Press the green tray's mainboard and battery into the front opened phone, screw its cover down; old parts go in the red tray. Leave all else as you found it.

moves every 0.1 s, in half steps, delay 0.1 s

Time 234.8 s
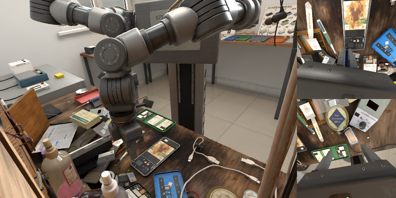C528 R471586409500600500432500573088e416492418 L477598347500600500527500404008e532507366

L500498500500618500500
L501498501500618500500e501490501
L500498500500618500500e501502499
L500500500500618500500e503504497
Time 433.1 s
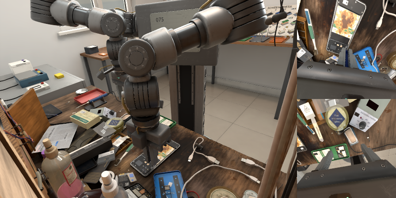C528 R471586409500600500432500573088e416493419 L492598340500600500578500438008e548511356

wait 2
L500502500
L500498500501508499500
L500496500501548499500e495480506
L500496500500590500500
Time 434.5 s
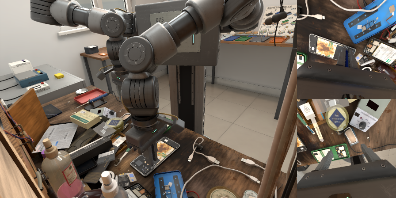C528 R471586409500600500432500573088e416493419 L492598340501600500429501430008e544500360

L500500500501618501500e504506496
L500500500500618500500
L500500500500616500500e500498500
L501500501500620500500e503504497
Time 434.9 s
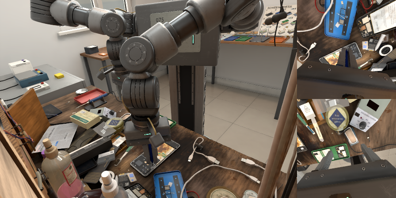C528 R471586409500600500432500573088e416493419 L492598341501600500400501506008e545499360

L500500500500618500500e506502497
L501500499500618500500e503498500
L500498500500618500500e503496500
L500500500500620500500e503496500
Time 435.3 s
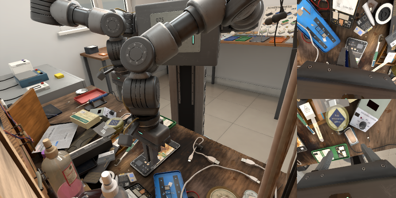C528 R471586409500600500432500573088e416493419 L492598340500600500438500579008e545500359

L500500500500618500500e501502499
L500500500500620500500e500500500
L500500500500620500500e501502499
L500500500500618500500e501502499
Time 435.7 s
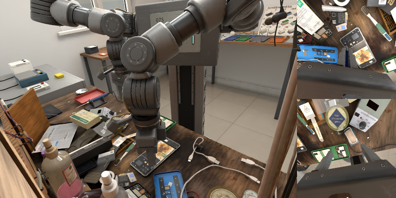C528 R471586409500600500432500573088e416493419 L492598340500600500518501598008e545499359

L500500500500618500500e500500500
L500500500500610500500e499496501
L500502500500572500500
L500504500500528500500
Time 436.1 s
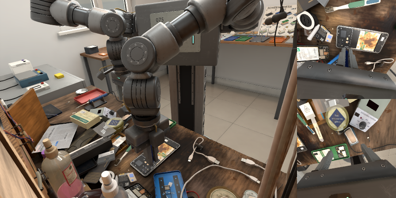C528 R471586409500600500432500573088e416493419 L492598340499600500583501556008e545499359

hold
hold
L500504500500492500500
L500504500500484500500
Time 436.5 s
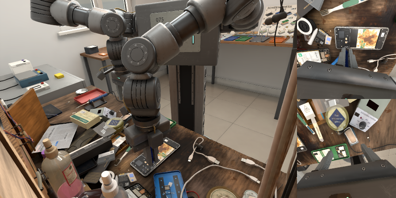C528 R471586409500600500432500573088e416493419 L492598340500600500585500552008e545499359

L500504500500478500500
L500506500500470500500
L500506500501436501500
L500506500501398501500
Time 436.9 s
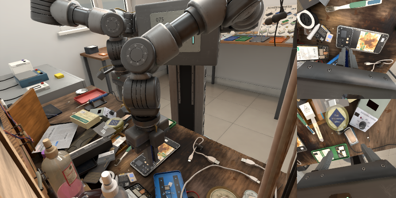C528 R471586409500600500432500573088e416493419 L492598340500600500574501567008e545500359

L500506500500378500500
L500506500500374500500
L500506500500372500500
L501506501500374500500
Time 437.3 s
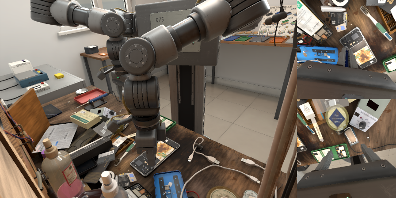C528 R471586409500600500432500573088e416493419 L492598340500600499499501600008e547506357

L501506501500372500500e504518496
L501506501501374501500e501506499
L500506500501372501500e496504502
L500506500501372499500e494502503
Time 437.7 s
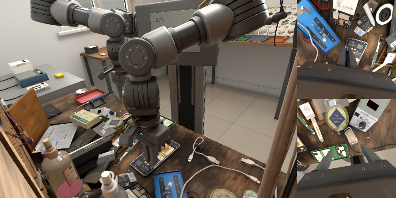C528 R471586409500600500432500573088e416493419 L492598340500600499421500562008e548509356

L500506500501374499500e494500503
L500506500500374500500e500500500
L500506500500374500500e500502500
L500506500500372500500e501508499
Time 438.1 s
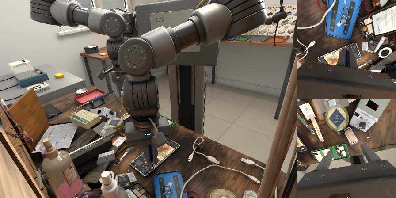C528 R471586409500600500432500573088e416493419 L492598341500600499402500478008e547509356

L500506500500372500500e496504502
L500506500500374500500e496502502
L500506500500372500500e501506499
L501506499500374500500e501506499
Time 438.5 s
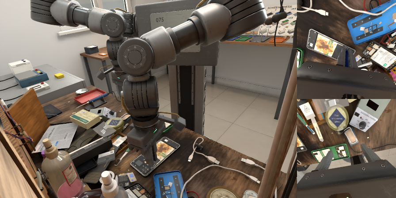C528 R471586409500600500432500573088e416493419 L492598341500600499467500406008e547509356

L501506499501374501500e501504499
L501506499501372501500e501504499
L503506500500372500500e501506499
L501506501501382499500e501508499
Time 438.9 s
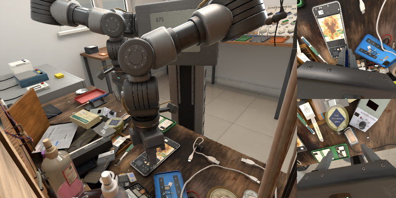C528 R471586409500600500432500573088e416493419 L492598340500600500552500415008e548509356

L501506501501422499500
hold
L501506501500494500500
hold
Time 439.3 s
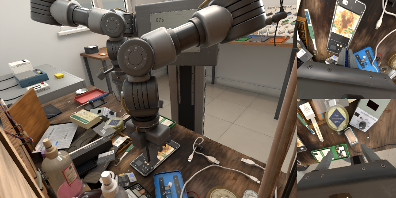C528 R471586409500600500432500573088e416493419 L492598340500600500578500437008e547510356

hold
L501502501
L501498501501508499500
L500496500501546499500
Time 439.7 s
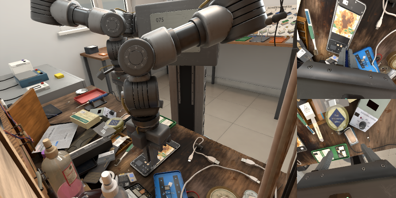C528 R471586409500600500432500573088e416493419 L492598341500600500578500437008e548510356

L500496500500590500500e497472506
L500498500499614501500
L501498501500618500500
L500500500500620500500
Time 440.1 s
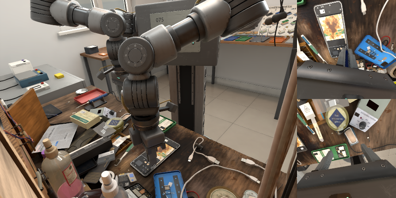C528 R471586409500600500432500573088e416493419 L492598341500600500526500403008e547506357

L500500500500616500500e488468513
L500500500500616500500
L501498501500618500500e495486506
L501500501500618500500e500500500
